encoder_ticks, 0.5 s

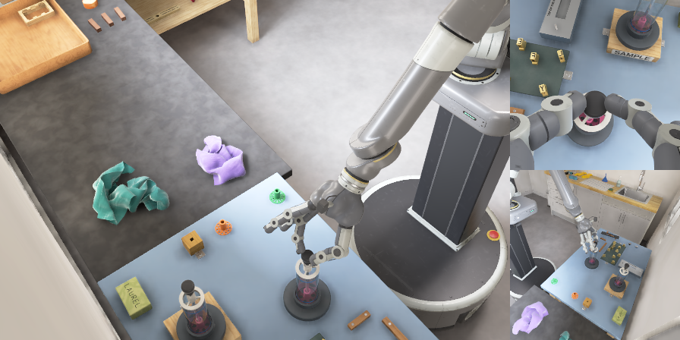R joints -34 31 -27 118 -33 -10 139, 701 95 1071, 66 3 -75, 8 -100 3, 17, tips 0 -21 174, 30 98 175, 0 20 177, -30 95 177. Torso joints 872. Base. Camera 1152 559 2192, -35 -51 -79, -77 63 -6
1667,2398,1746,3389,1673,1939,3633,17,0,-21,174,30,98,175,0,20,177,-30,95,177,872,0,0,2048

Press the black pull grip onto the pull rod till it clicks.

1695,2379,1779,3388,1650,1973,3623,22,0,-24,175,30,98,175,0,22,178,-30,94,177,872,0,0,2048
